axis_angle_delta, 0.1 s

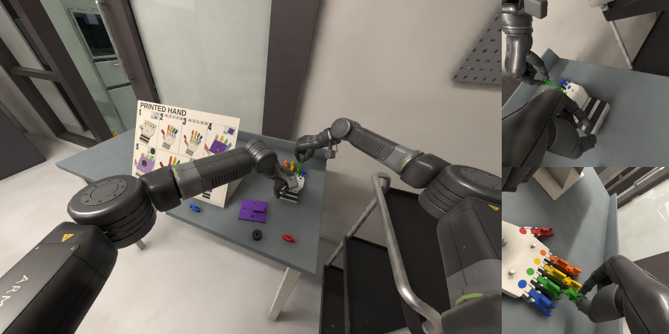R 664 -389 49, 25 -13 -96, 65 76 7, 0, tips 15 39 124, 17 55 126, 6 45 63, -10 42 56, -22 42 51. L 508 -237 32, 0 0 -100, -41 91 0, 5, tips 15 -32 125, 16 -62 126, 6 -44 74, -10 -40 66, -21 -40 60. Base. Head -14 32. Camera 143 -25 471, 76 -20 -62, -24 -97 3

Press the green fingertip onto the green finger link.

right position: -0.1 0.0 0.0; rotation: -0.65 -0.28 -0.71 0.1; gripper: 0.0; thumb: 0.1 0.7 -0.2; index: 0.1 -0.8 -0.3; middle: 0.0 0.0 0.0; ring: 0.0 0.0 0.0; little: 0.1 0.0 0.0
left position: 0.0 0.1 -0.7; rotation: -0.55 -0.79 0.28 0.1; gripper: 0.6; thumb: 0.1 0.0 0.0; index: 0.0 0.0 0.0; middle: 0.0 0.0 0.0; ring: 0.0 0.0 0.0; little: 0.0 0.0 0.0
base: 0.0 0.0 0.0
